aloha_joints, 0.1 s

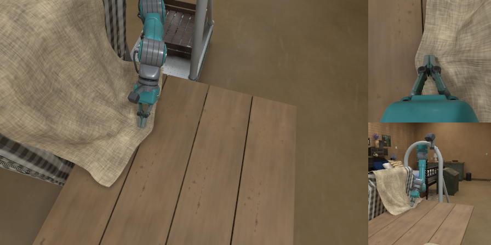R joints -21 29 87 -14 -80 -160, 1025 219 838, 61 -2 -79, -2 -100 1, 0. Camera 1294 416 1463, -44 -9 -89, -27 96 4
[-0.367, 0.498, 1.523, -0.244, -1.401, -2.792, 0.00]

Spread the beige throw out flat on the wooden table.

[-0.398, 0.511, 1.498, -0.236, -1.382, -2.787, 0.00]
